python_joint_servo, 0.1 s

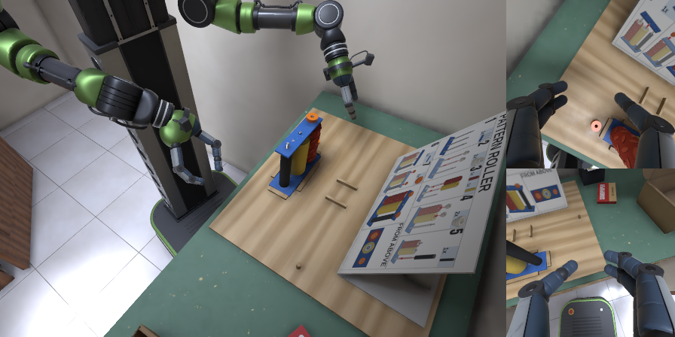R joints -23 -39 121 41 -35 72, 357 -101 170, 71 0 -70, 0 -100 0, 38, tips 0 -28 146, 12 27 147, -12 27 146. L joints 35 -19 111 47 -69 77, 426 358 141, 40 21 -89, 61 -78 10, 69, tips 0 44 146, 12 -41 147, -12 -42 147. Torso joints 834. Base. Camera 737 -282 687, -48 40 -78, 67 74 -4
right.servo_j([-0.399, -0.681, 2.118, 0.717, -0.615, 1.250])
right.gripper.move(0.038)
right.move_thumb(0.000, -0.028, 0.146)
right.move_index(0.012, 0.027, 0.147)
right.move_middle(-0.012, 0.027, 0.146)
left.servo_j([0.602, -0.329, 1.936, 0.822, -1.203, 1.337])
left.gripper.move(0.069)
left.move_thumb(0.000, 0.044, 0.146)
left.move_index(0.012, -0.041, 0.147)
left.move_middle(-0.012, -0.042, 0.147)
torso.move(0.834)
base.move(0.000, 0.000, 0.000)

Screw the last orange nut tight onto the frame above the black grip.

right.servo_j([-0.398, -0.681, 2.118, 0.719, -0.615, 1.248])
right.move_middle(-0.012, 0.027, 0.147)
left.servo_j([0.504, -0.355, 1.953, 0.724, -1.109, 1.628])
left.gripper.move(0.049)
left.move_thumb(0.000, 0.033, 0.146)
left.move_index(0.012, -0.030, 0.147)
left.move_middle(-0.012, -0.031, 0.147)
